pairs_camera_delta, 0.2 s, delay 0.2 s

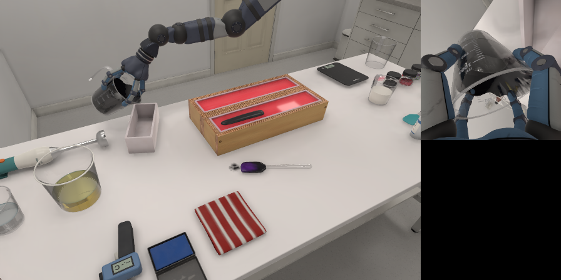R -331 -173 1004, -62 73 28, 50 65 -58, 122, tips 0 -75 147, 63 -3 147, -1 63 147, -59 -2 147. Base. Camera 704, -1 -76 -65

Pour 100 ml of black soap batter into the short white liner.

position x=-2 y=-3 z=+2 rotation rx=+0.2 ry=-1.1 rz=+0.4 grip=-15 thumb thumb_x=+0 thumb_y=+40 thumb_z=-1 index index_x=-55 index_y=+1 index_z=-15 middle middle_x=+3 middle_y=-41 middle_z=-4 ring ring_x=+52 ring_y=-7 ring_z=-16
